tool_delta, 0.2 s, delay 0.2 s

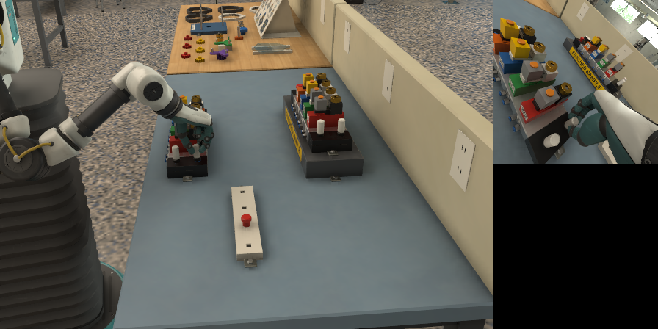R -140 567 1130, 3 100 3, 83 -4 55, 8, tips 15 35 124, 24 59 126, 6 57 125, -10 43 56, -22 42 51. Base. Camera 638, -1 48 88, 100 3 0

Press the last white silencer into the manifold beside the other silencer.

R500500506500500500492t504528488i496482492m500489494r500500500l501499500
